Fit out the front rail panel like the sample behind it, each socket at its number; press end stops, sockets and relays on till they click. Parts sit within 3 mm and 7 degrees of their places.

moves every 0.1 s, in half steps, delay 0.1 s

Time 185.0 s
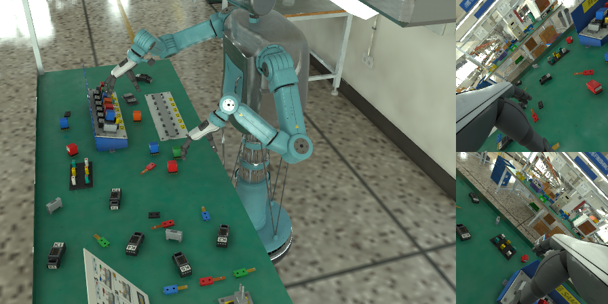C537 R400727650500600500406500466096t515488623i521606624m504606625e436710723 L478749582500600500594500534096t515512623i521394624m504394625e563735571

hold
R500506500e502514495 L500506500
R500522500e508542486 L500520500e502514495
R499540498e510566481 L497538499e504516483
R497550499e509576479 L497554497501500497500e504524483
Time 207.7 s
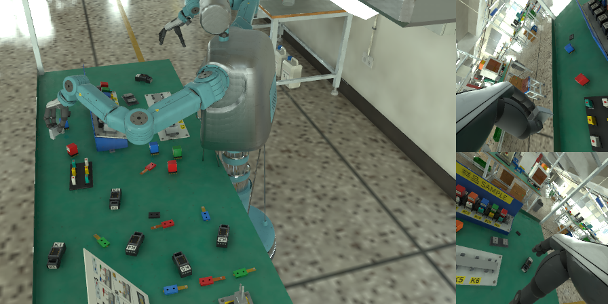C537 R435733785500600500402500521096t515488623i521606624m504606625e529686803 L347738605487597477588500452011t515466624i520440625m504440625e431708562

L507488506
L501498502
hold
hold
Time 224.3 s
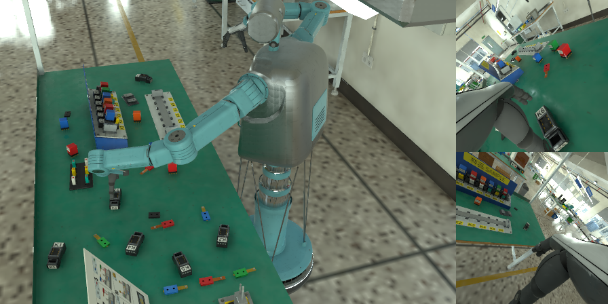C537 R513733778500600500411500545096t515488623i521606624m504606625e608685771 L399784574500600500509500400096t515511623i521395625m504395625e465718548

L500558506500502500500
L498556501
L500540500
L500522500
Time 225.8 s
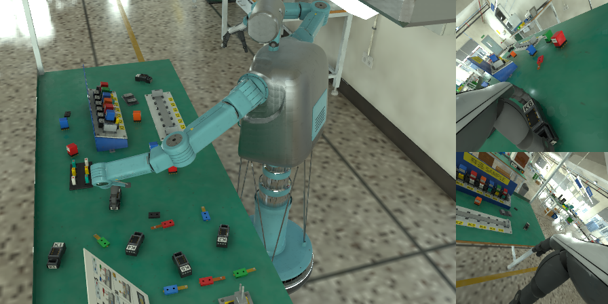C537 R513733778500600500411500545096t515488623i521606624m504606625e608685771 L399798574500600500509500400085t515504624i521404625m504404625e463726554

Lt500489501i500505501m500502500
Lt500480501i500512501m500506500
Lt501474501i499517501m500509500
hold
Lt501474500i499516501m500509500
L500498500
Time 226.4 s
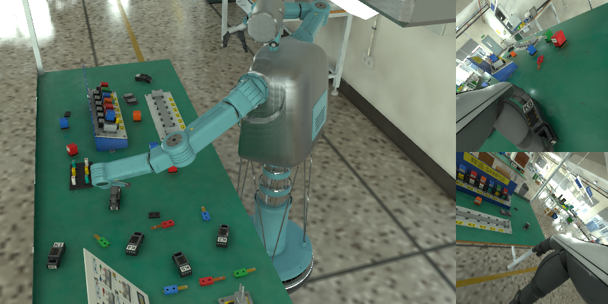C537 R513733778500600500411500545096t515488623i521606624m504606625e608685771 L399798574500600500509500400082t515502624i521405625m504404625e463726554

L500480500e500482489
L500458504502496499500
L505440524500486500500
L514432548500476500500
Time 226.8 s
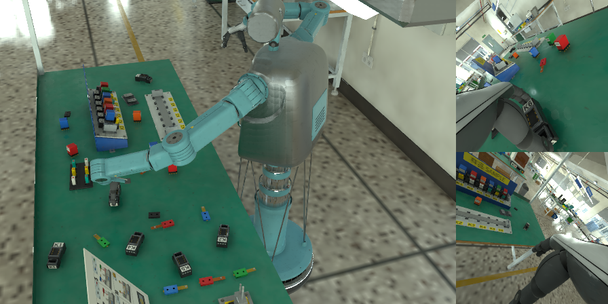C537 R513733778500600500411500545096t515488623i521606624m504606625e608685771 L399793575500600500511500401082t515501624i521405625m504404625e464723551

L523438579500468500500
L530452602502462499500
L534466613502458499500
L532472614502456499500
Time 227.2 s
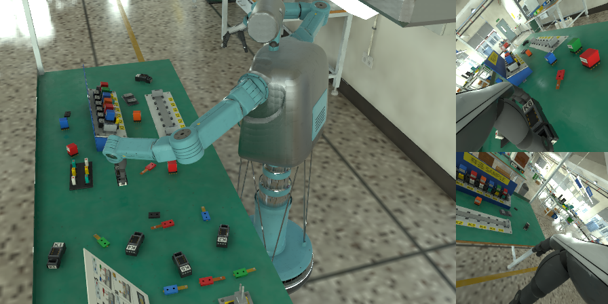C537 R513733778500600500411500545096t515488623i521606624m504606625e608685772 L405781595500600499539499408082t515501624i521405625m504404625e472712540

L531478612502456499500
L531484612502456499500
L532488614502454499500
L533488616503452501500
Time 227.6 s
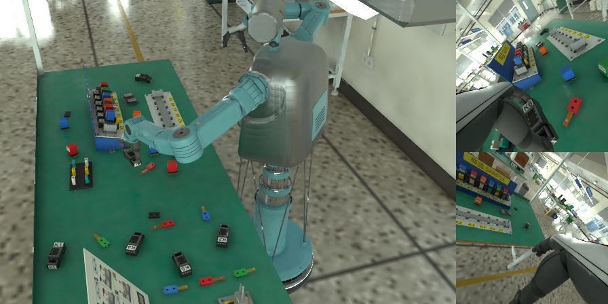C537 R513733778500600500411500545096t515488623i521606624m504606625e608685772 L412777619501600499566499425082t515501624i521405625m504404625e468714544

L531490618501450502500t499475500i500517501m501510500e454552566
L530492621501448502500e447560588
L530492621501448502500e447566609
L532494620501448502500e454566628
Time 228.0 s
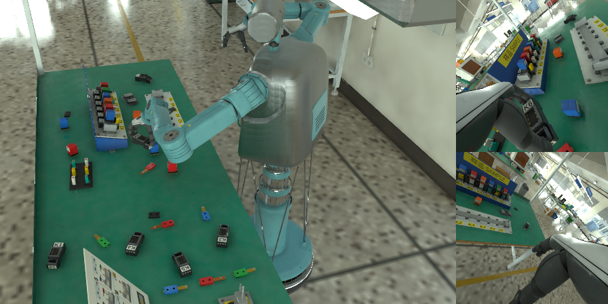C537 R513733778500600500411500545096t515488623i521606624m504606625e608686772 L419775645500600500588500453082t514501624i521405625m505404625e458727562

L534496620500450500500e463558646
L534498620500450500500e475546657
L534500620500452500500t502475500e488536662
L534500620500454500500e503524663
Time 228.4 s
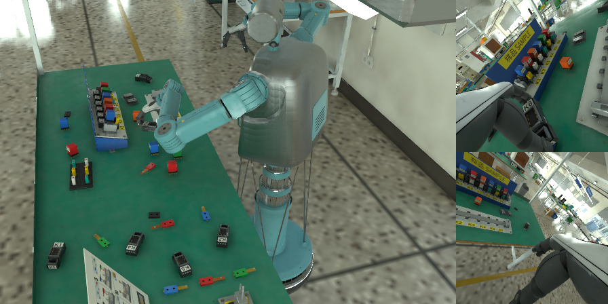C537 R513733778500600500411500545096t515488623i521606624m504606625e608686772 L426775670500600501599500488082t514501624i521405625m505404625e453737594

L534500620500456500500e520510661
L534500620500458500500e534498658
L532500610500464500500e542488642
L528500592500470500500e544482618
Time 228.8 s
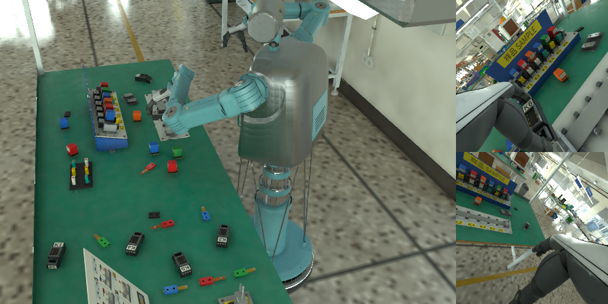C537 R513733778500600500411500545096t515488623i521606624m504606625e608685772 L433775695501600500598499519082t515501624i521405625m505404625e459737627

L521500569500478500500e534476585
L516500548501486502500e520472559
L508500527501494502500e509480531
L502498512
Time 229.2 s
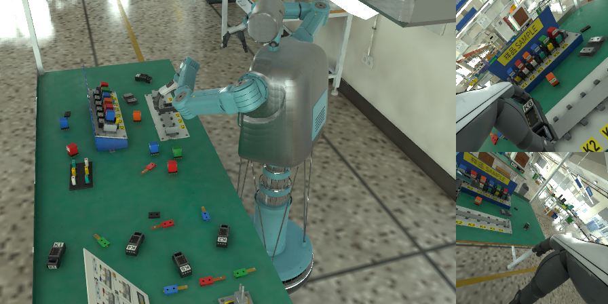C537 R513733778500600500411500545096t515488623i521606624m504606625e608685772 L437775706500600500595500531082t515501624i521405625m505404625e464732640

hold
hold
hold
B501499500
B506494500
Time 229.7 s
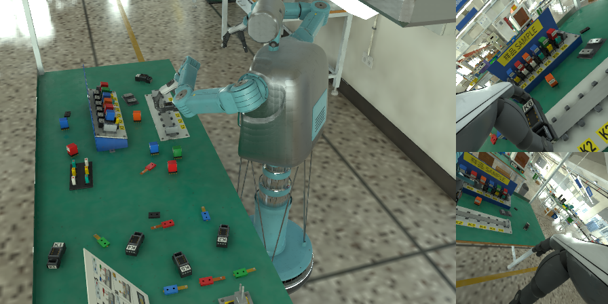C537 R513733778500600500411500545096t515488623i521606624m504606625e608685772 L437775706500600500595500530082t515501624i521405625m505404625e464732641

Lt503475500m499510500 B515485500
B525476500
B532468500
B538463501
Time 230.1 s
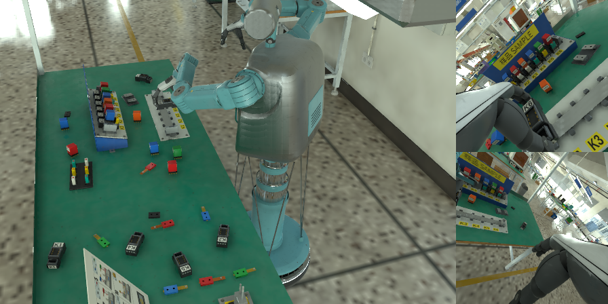C537 R508733791500600500411500545096t515488623i521606624m504606625e603685785 L432775719500600501595500530082t517501624i521405625m504404625e460732654

B542459501
Lt500475500 B544457500
B543457500
B541460501
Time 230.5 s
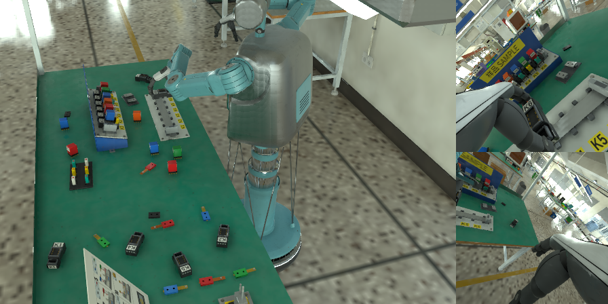C537 R499733817500600500411500545096t515488623i521606624m504606625e595685810 L423775745500600500595500530082t517501624i521405625m504404625e451732679

B537464501
B531470500
Lt499475500m501509500 B523478500
B515486500
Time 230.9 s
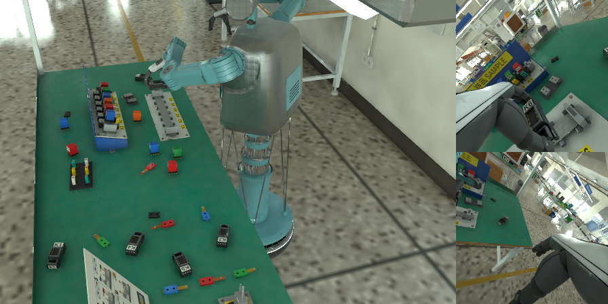C537 R493733836500600500411500545096t515488623i521606624m504606625e588685829 L417775763500600500595500531082t516501624i521405625m504404625e445732697

hold
hold
hold
hold
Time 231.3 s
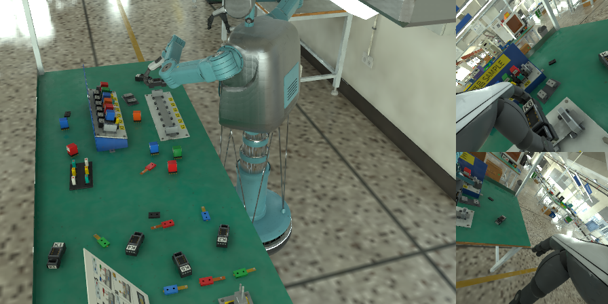C537 R492733836500600500411500545096t515488623i521606624m504606625e587685831 L416775764500600500595500531082t515501624i521405625m505404625e444732699

hold
hold
hold
L503510501
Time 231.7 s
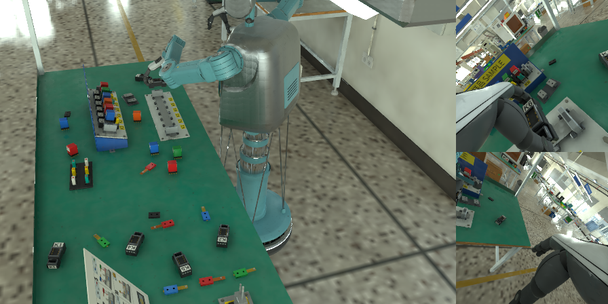C537 R492733837500600500411500545096t515488623i521606624m504606625e587685831 L416775765500600500595500531082t515501624i521405625m505404625e444732699

L504524505e503502503
L505540507e503500503
L504550505e504500505
L503554503e504502505
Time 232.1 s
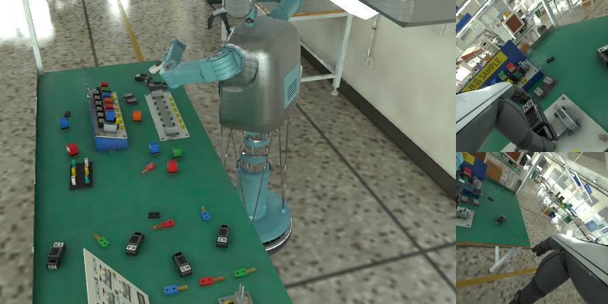C537 R492733837500600500411500545096t515488623i521606624m504606625e587685831 L417783766500600500595500531082t515501624i521405625m505404625e445732700

L501548502e504500505
L500536500e503500503
L500524500e501500502
L500514500e501500502
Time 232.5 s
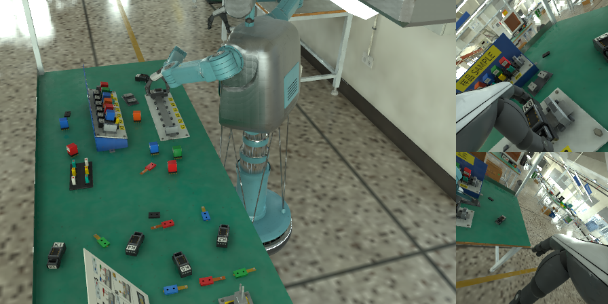C537 R492733837500600500411500545096t515488623i521606624m504606625e587685831 L417791766500600500595500531082t515501624i521405625m505404625e446733701

hold
hold
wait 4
L501500497
hold
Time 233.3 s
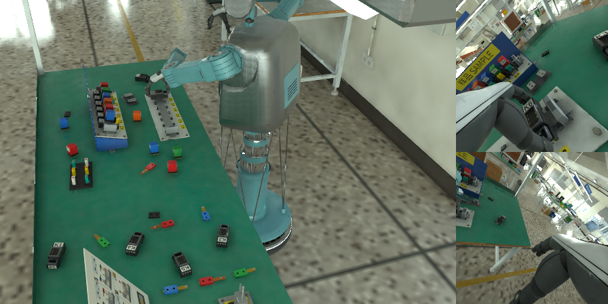C537 R492733837500600500411500545096t515488623i521606624m504606625e587685831 L417792766500600500595500531082t515501624i521405625m505404625e446733701

L499500498
hold
hold
hold
L500502500497498499500t501470499i499519501m500511500
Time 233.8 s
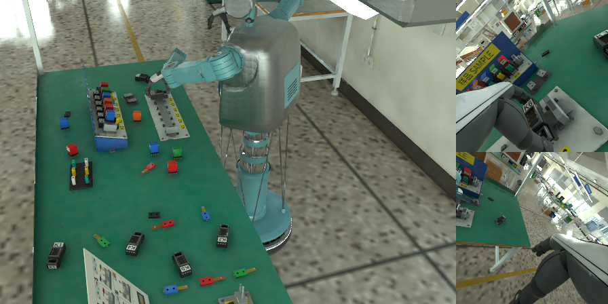C537 R492733837500600500411500545096t515488623i521606624m504606625e587685831 L417792765500600500595500531082t515501624i521405625m505404625e446733701

L499506503494498500500t501469499i499520501
L498512505494498500500
L499520503
L500524500
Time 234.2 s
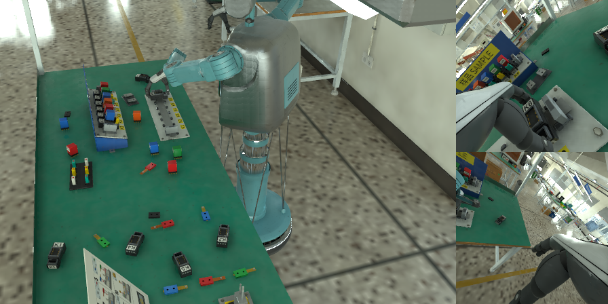C537 R492733837500600500411500545096t515488623i521606624m504606625e587685831 L417794766501600497595501532081t515501624i521405626m504404625e448733704

L500518500
L500514500
L500514500499500498500
L500514500
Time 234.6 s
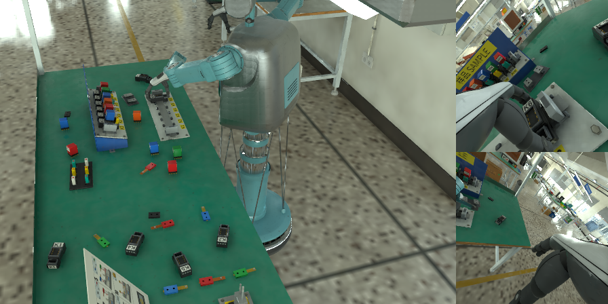C537 R492733837500600500411500545096t515488623i521606624m504606625e587685831 L417797766501600497595500532081t514501624i521405626m504404625e450734704

L500518500
L501520497
L501524497
hold
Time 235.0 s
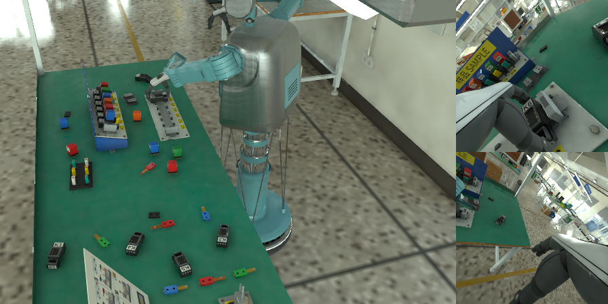C537 R493733837500600500411500545096t515488623i521606624m504606625e587685831 L417798766501600497595500532082t513502624i521405626m504404625e450734705

hold
hold
L501512497t501484501i500510501m500506500
L501502497t501500500i501500500m500500501
L501502497t500501500i500499500m500499500
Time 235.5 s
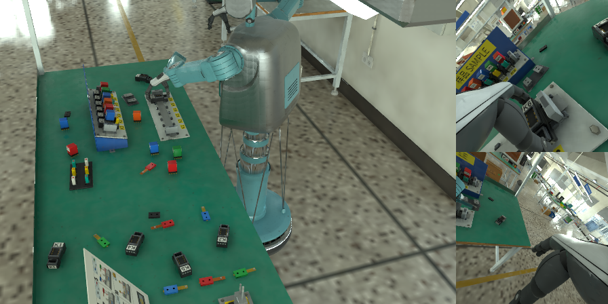C537 R492733837500600500411500545096t515488623i521606624m504606625e587685831 L417798766501600497595500532082t513502624i521405626m504404625e450734705

Lt500502500i500498500m500498500
Lt500501500i500498500m500498499
Lt500502500i500498500m500497500
Lt500507499i500494500m500493500
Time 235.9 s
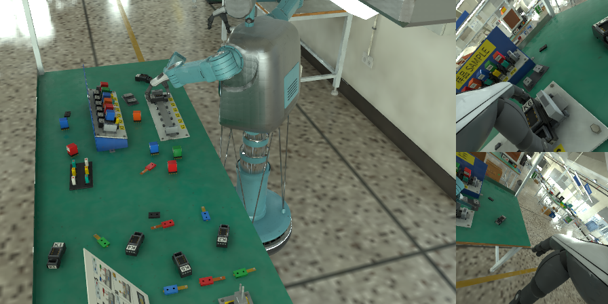C537 R492733837500600500411500545096t515488623i521606624m504606625e587685831 L417798766501600497595500532087t514504624i521402625m504402625e450734704

Lt501507499
Li500496500
Lt501501500i500498500
hold
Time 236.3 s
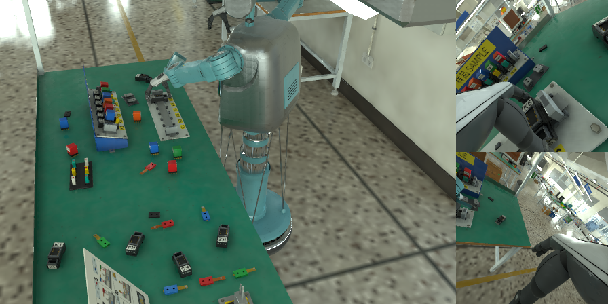C537 R492733837500600500411500545096t515488623i521606624m504606625e587685831 L417798766501600497595500532096t514512623i521396625m504395625e450734704

hold
R485506499500496500500t500503501i500498501m500499500 L500478500
R469512497500490500500t500507502i500496501m500497500 L500454500e478476493
R456528497500484500500t500502501i500499501m500499500 L497430499500504500500e461458487
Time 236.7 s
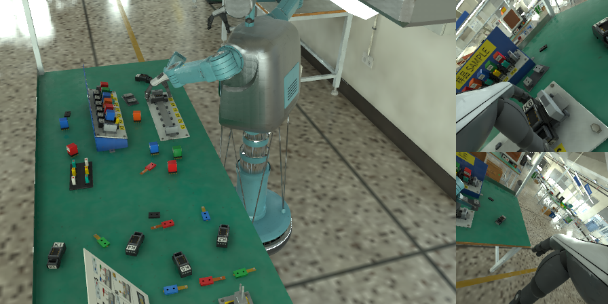C537 R490734837500600500410500543096t515489623i521605625m504606625e584690833 L417795766501600497595500532096t515511623i521395624m504395625e448732703

R447544496500480500500t500499500i500501500 L498412494500510500500e451442478
R445558495500474500500 L497396482500516500500e445442461
R442566494500470500500t500498499 L496386467500520500500e442442447
R442570494500468500500 L494388449502524499500e440440431
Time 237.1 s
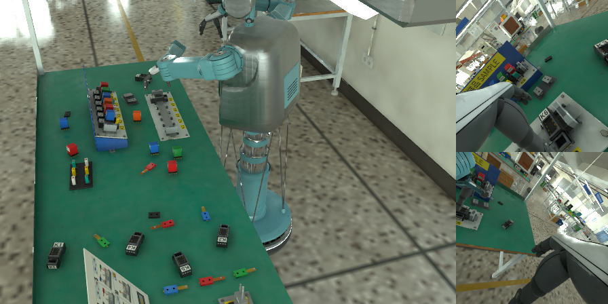C537 R479744836500600499404500527096t515490624i521604625m504605625e572710837 L416775763500600497597501524096t515511623i521395624m504395625e436720696

R440568495502468499500 L491394435500526500500e439418418
R443556496503472501500 L490404421499526498500e447414404
R449544495501478502500 L489416408499526498500e458432392
R460526496501486502500 L486426399499528498500e469454377
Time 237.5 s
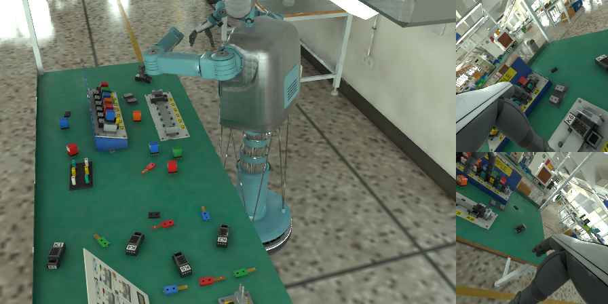C537 R467757835500600500400500506096t515489623i521604625m504605625e560724836 L415754749499600498600501505096t515511623i521395624m504395625e425705676

R471514496500492500500 L485438392499528498500e481466368
R483504500500496500500 L484446389501528497500e495472361
R496502500 L484454384501528497500
L486460382499528498500
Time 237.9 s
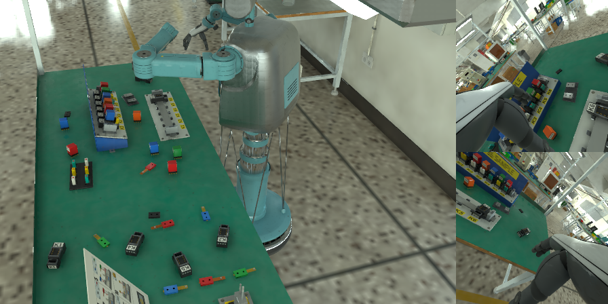C537 R462759835500600499400500500096t515489623i521604625m504605625e556727836 L411741726500600499599500485096t515511623i521395624m504395625e423699646

L485468380499526498500
L483474380499524498500
L483480380500524500500
L485488392500520500500
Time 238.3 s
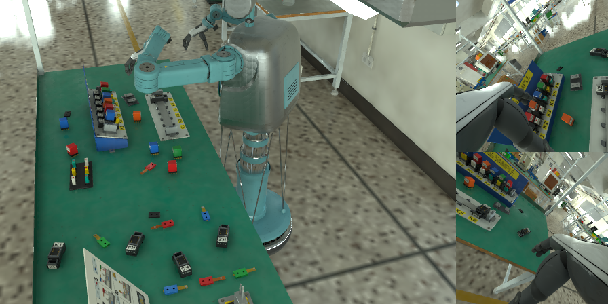C537 R462759834500600499400500500096t515489623i521604625m504605625e556727836 L408735701500600500594500466096t515511623i521395624m504395625e435698616

L488492411499516498500
L491496435499510498500
L492498456500506500500
L496500478
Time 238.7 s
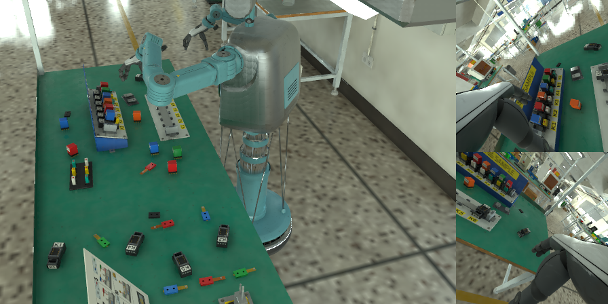C537 R462759834500600500400500500096t515489623i521604625m504605625e556727836 L406733684500600500590500456096t515511623i521395624m504395625e447699602

hold
hold
hold
hold
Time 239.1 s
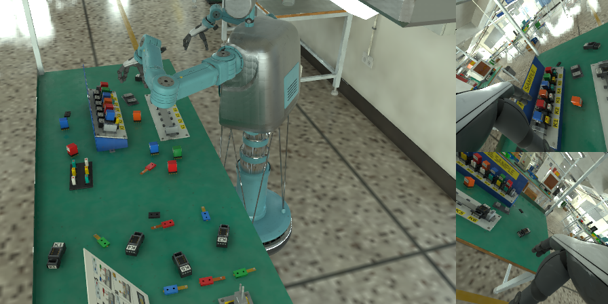C537 R462759834500600500400500500096t515489623i521604625m504605625e556727836 L405733682500600500590500456096t515511623i521395624m504395625e447699601

hold
B498502504
B496506514
B493510525
B490514536
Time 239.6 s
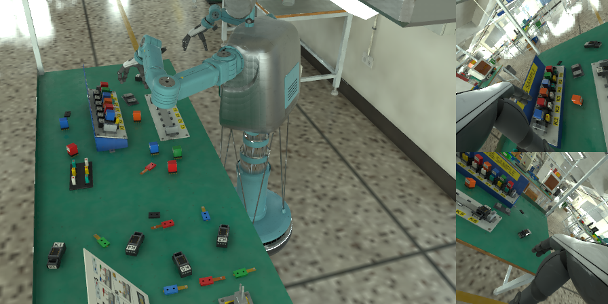C537 R458760831500600499400500497096t515489623i521604625m504605625e551727834 L406733676500600500591500458096t515511623i521395624m504395625e452699595

B487518546
B484521555
B482524562
B480526568
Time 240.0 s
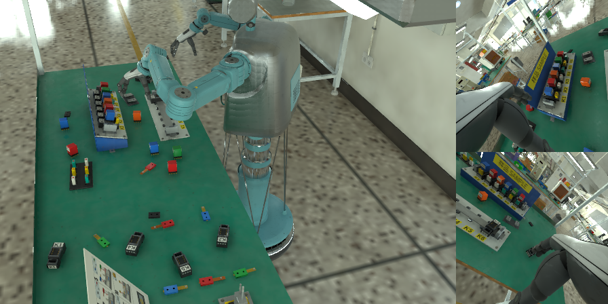C537 R442760806500600499402500482096t515489623i521604625m504605625e532727823 L414733646500600500596500473096t515511623i521395624m504395625e473699571

B479528572
B478528575
B477528576
B478528576
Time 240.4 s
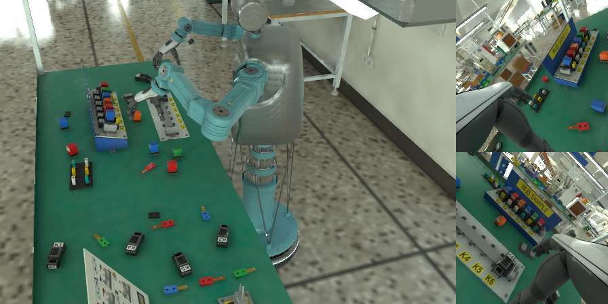C537 R425759767501600500408500461096t515489623i521604625m504605625e509727802 L434733604500600500600500495096t515511623i521395624m504395625e510699544

B479528573
B480526569
B482524563
B484521556
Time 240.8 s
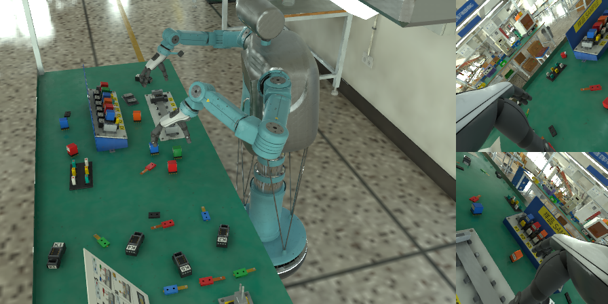C537 R418759730501600500418500443096t515489623i521604625m504605625e495727784 L459733572500600500599500515096t515511623i521395624m504395625e539699530

B486518547
B489514537
B493511527
B496506516
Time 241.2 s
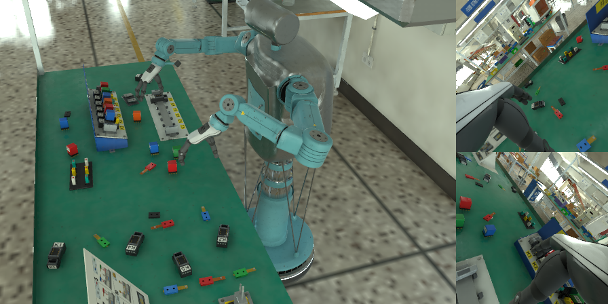C537 R419759699500600500428500431096t515489623i521604625m504605625e485727765 L484733550500600500595500530096t515511623i521395624m504395625e571699521

B499503507
B501504507
B502510517
B503518530
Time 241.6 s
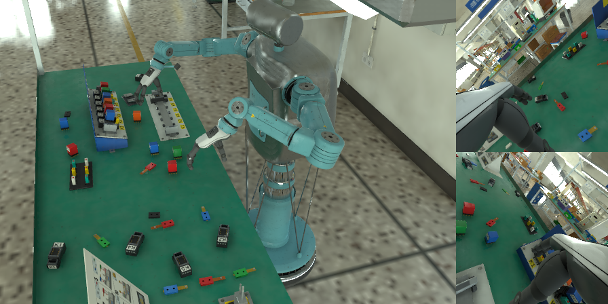C537 R418760693500600500430500428096t515489623i521604625m504605625e482727759 L488733546500600500594500533096t515511623i521395624m504395625e576699519

B504524541
B505529550
B505534558
B505538565
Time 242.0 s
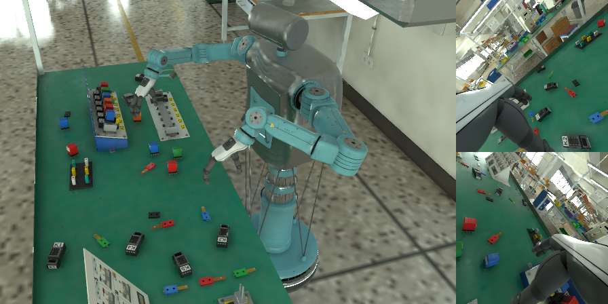C537 R417760661501600500440500420096t515489623i521604625m504605625e470727733 L506733525500600500589500546096t515511623i521395624m504395625e599699510

L503502497 B505541571
B506543574
B506544576
B506544576
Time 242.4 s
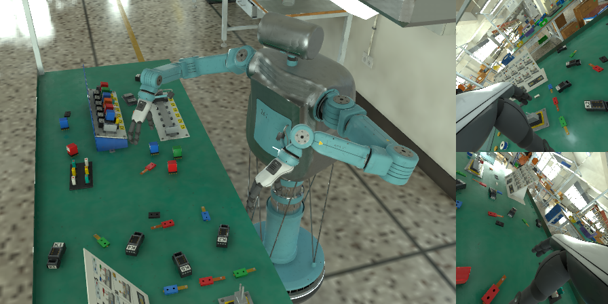C537 R424759610501600500460500409096t515489623i521604625m504605625e460727691 L541733497500600500577500564096t515511623i521395624m504395625e637699503

B505544574
B505542571
B505538566
B505534559
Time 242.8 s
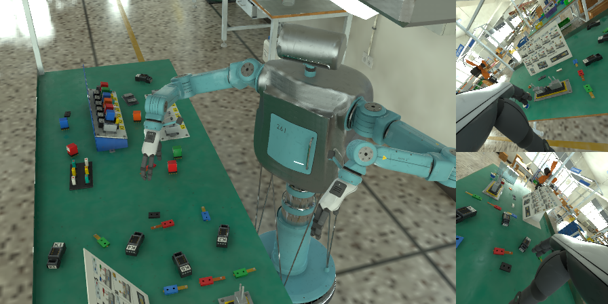C537 R444759561500600500481500402096t515489623i521604625m504605625e460727649 L583733477500600500560500580096t515511623i521395624m504395625e674699504

B504529551
B504524541
B503518531
B502511521
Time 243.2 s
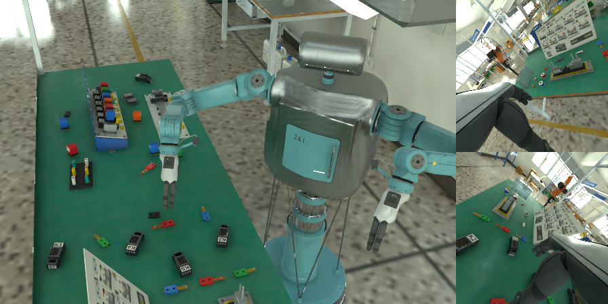C537 R462759532500600500496500400096t515489623i521604625m504605625e464727624 L612733469500600500548500588096t515511623i521395624m504395625e695699509

B501505510
hold
hold
hold
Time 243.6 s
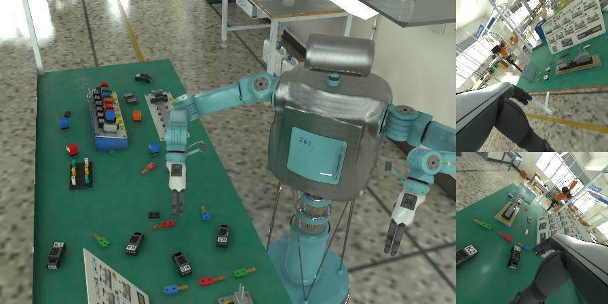C537 R465759527500600500499500400096t515489623i521604625m504605625e465727621 L617733469500600500545500589096t515511623i521395624m504395625e698699510

hold
hold
hold
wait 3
R501504487500496500500
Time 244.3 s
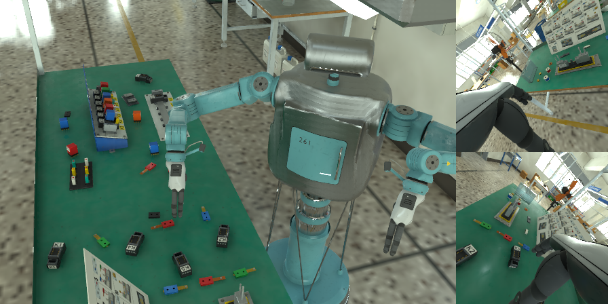C537 R465759527500600500499500400096t515489623i521604625m504605625e465727621 L617733469500600500545500589096t515511623i521395624m504395625e698699509

R504512471500490500500
R505528456500484500500
R506540447500480500500
R507554444500474500500
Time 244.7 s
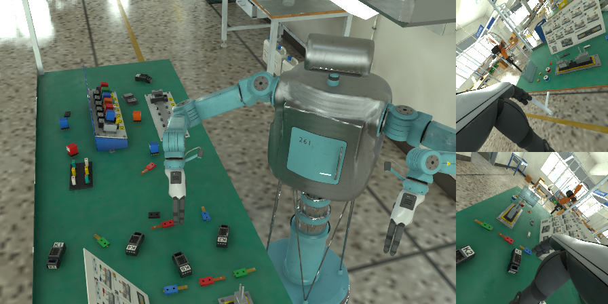C537 R466765519501600501509500400096t515489623i521604625m504605625e467731612 L617733469500600500545500589096t515511623i521395624m504395625e698699509

R507562444498470501500
R506566442498468501500
R506564442499470503500
R507554444499474503500
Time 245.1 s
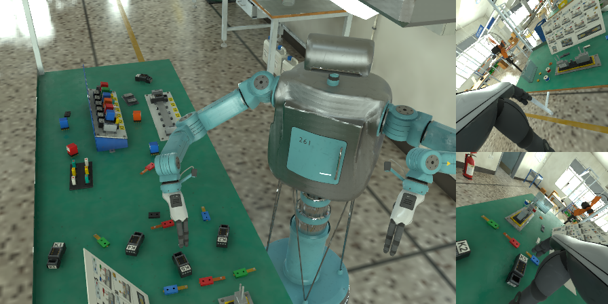C537 R467778506501600500531500405096t515489623i521604625m504605625e472736598 L617733469500600500545500589096t515511623i521395624m504395625e698699509

R505542451500480500500
R502526461500486500500
R504512471499490503500
R503504484
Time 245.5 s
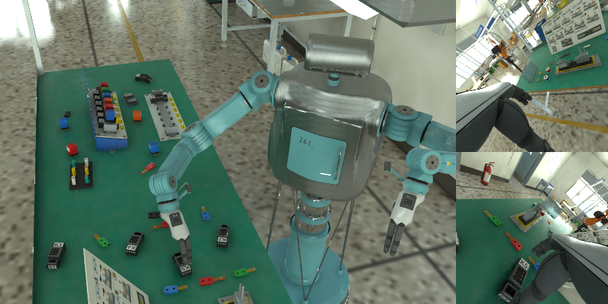C537 R468784498501600500542500409096t515489623i521604625m504605625e476737587 L617733468500600500545500589096t515511623i521395624m504395625e698699509

hold
hold
hold
hold
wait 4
